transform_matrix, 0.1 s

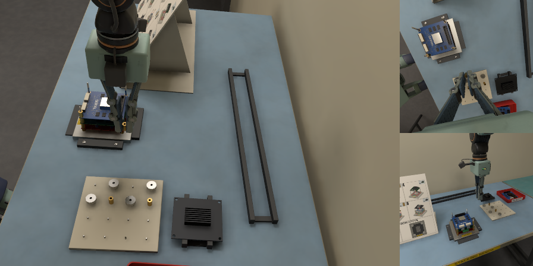R 485 21 134, 0 0 -100, 100 0 0, 8. Base. Camera 585 -500 675, 6 68 -73, 100 1 9
matrix: 0.004 1.000 0.001 0.485 1.000 -0.004 -0.004 0.021 -0.004 0.001 -1.000 0.134; gripper: 0.008
base: 0.000 0.000 0.000

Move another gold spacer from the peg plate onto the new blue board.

matrix: 0.004 1.000 -0.002 0.473 1.000 -0.004 0.000 0.068 0.000 -0.002 -1.000 0.134; gripper: 0.000
